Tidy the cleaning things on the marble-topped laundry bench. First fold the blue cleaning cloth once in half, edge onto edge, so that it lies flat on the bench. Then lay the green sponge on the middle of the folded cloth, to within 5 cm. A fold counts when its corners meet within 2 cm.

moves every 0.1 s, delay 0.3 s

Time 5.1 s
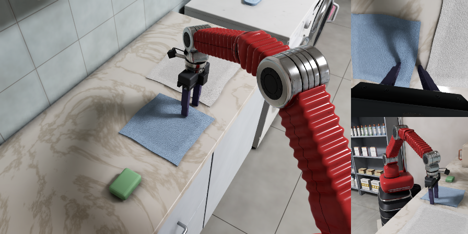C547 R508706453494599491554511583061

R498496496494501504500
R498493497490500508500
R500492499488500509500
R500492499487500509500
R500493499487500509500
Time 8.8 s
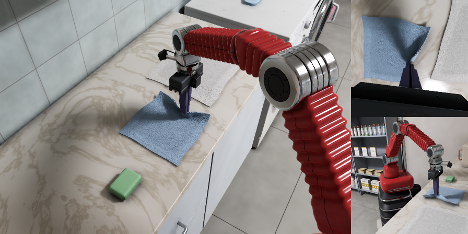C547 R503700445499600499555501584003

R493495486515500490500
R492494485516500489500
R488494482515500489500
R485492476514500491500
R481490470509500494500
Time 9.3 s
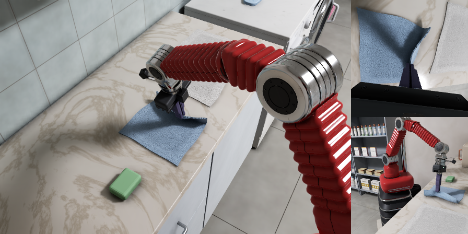C547 R500698438517595527552468579003

R478489466
R477492463
R476497462
R476504463
R478511466
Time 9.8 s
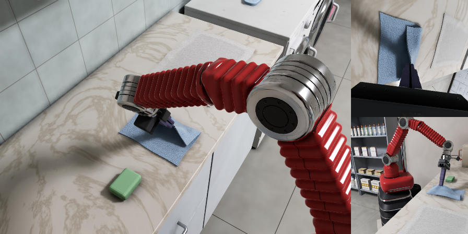C547 R489694421527586543547449572003

R483517474
R489520483
R495514491
hold
hold
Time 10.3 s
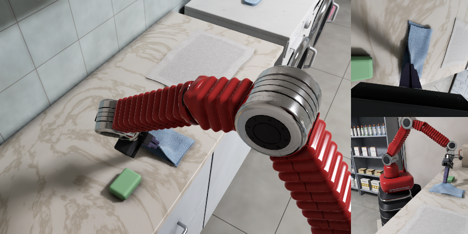C547 R480699407528586542547449572003

hold
hold
hold
R500499500500500500513
hold
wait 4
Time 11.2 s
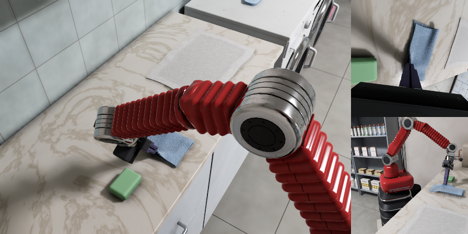C547 R479702405527587542547450573003

hold
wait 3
R494484490494499504500
R487471479488499508540
R482469470485499510540
R479479464484499510540
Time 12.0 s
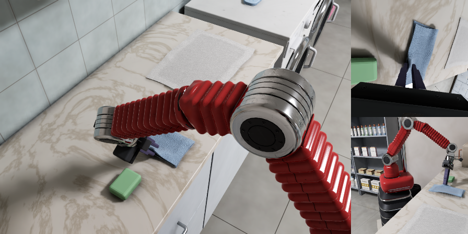C547 R479702405527587542547450572016

R477487459485499510540
R477495458485500510540
R478507460484500510540
R481515465485499509540
R488513479490499506540
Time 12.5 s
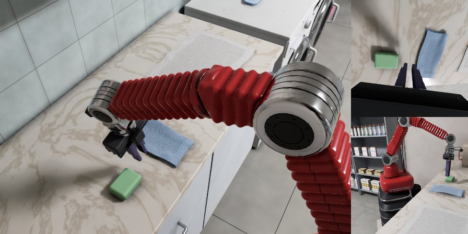C547 R470691389512597520552477583021

R496505492496500502540
R500500499499500500540
R500499499500500500540
R500499500500500500537
hold
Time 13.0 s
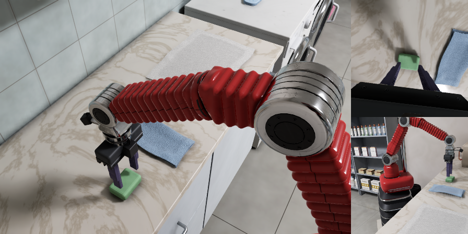C547 R462695375500600500552500585066

hold
hold
hold
R498511500500500501495
R495522500
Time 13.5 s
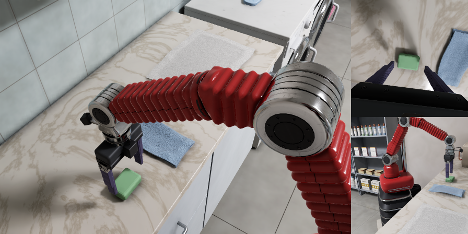C547 R462695375500600500552500585111

R496523500
R498516500
R500508500
hold
hold
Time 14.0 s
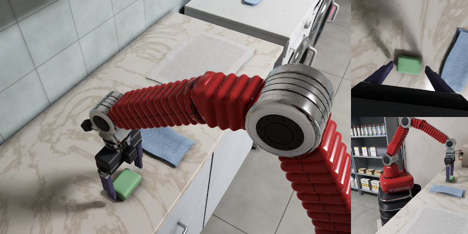C547 R461702375500600500552500585109

R500499500500500500466
hold
hold
hold
hold
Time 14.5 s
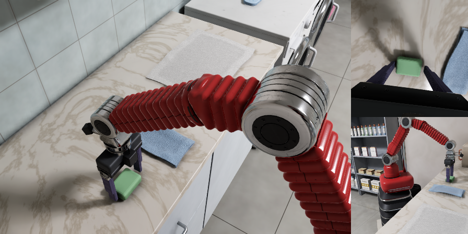C547 R461705375500600500552500585098

hold
R500499500500500500497
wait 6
R505483508
R510469517
R515468527
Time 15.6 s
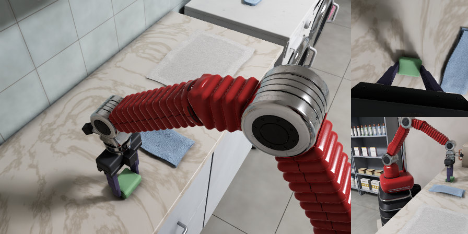C547 R461704375500600500552500585072

R519478533
R517487530
R509494516500500500500
R503498504
hold
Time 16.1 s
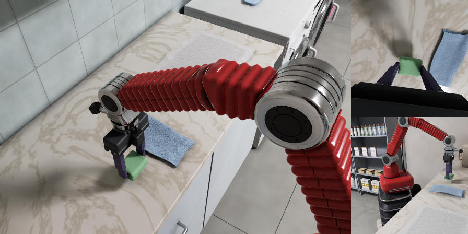C547 R467694386499600500552500585072

R500499500500500500496
R504498509
R510497523
R513497532
R514498534
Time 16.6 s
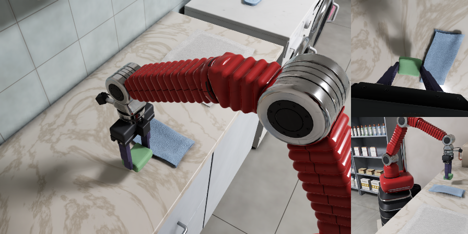C547 R469692390499600500552501585072

R514500534
R514502533
R514505532
R514508532
R511512527
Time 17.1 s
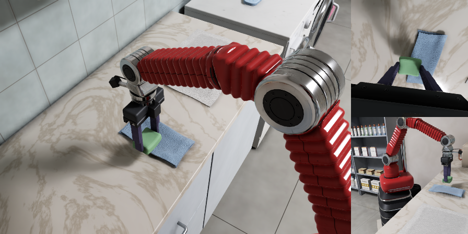C547 R476692409499600499552501585070

R508516519
R505515511
R503513506
R501508502
hold
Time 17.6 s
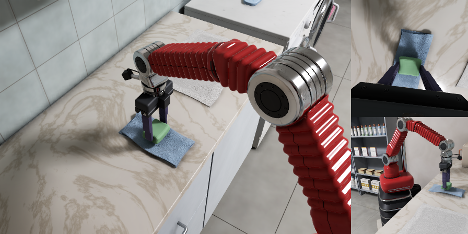C547 R481698421499600499552501585070

hold
R500499499500500500535
hold
hold
hold
hold
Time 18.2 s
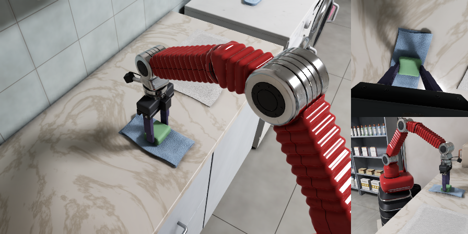C547 R481701422499600499552501585070

hold
hold
hold
R500498500
R501483499
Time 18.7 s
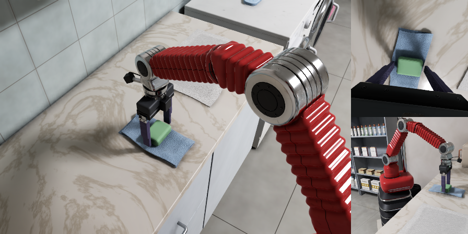C547 R481702422499600499552501585105

R502461498
R505447495
R508445491
R512448486
R515451482
R512466485
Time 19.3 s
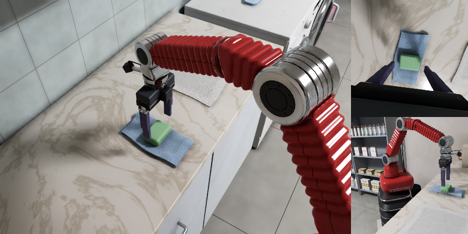C547 R482689421499600500552501585105

R506484493
hold
hold
hold
hold
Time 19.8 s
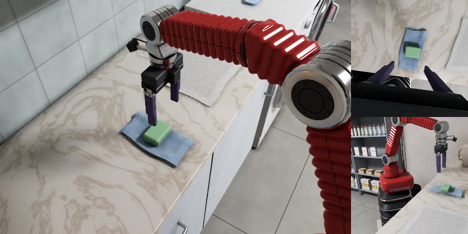C547 R488669414499600500552501585105

hold
hold
hold
hold
hold
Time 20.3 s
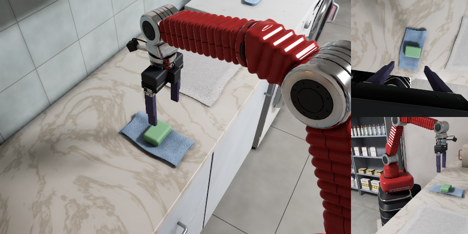C547 R488669414499600499552501585105

R500499499
hold
hold
hold
hold
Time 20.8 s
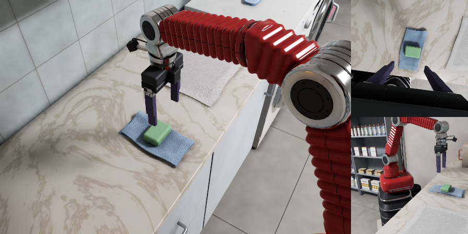C547 R488669414499600499552501585105

done
